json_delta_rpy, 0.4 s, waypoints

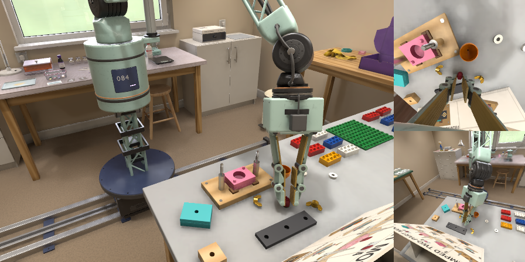R 1072 163 42, 31 -18 -93, 50 86 0, 19. Camera 1393 -244 500, -78 39 -49, 46 89 -3

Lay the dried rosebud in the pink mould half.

{"arm": {"position": {"x": -24.7, "y": -12.4, "z": 42.4}, "rotation": {"roll": 0.0, "pitch": 0.1, "yaw": -6.9}, "grip": 0.10}}
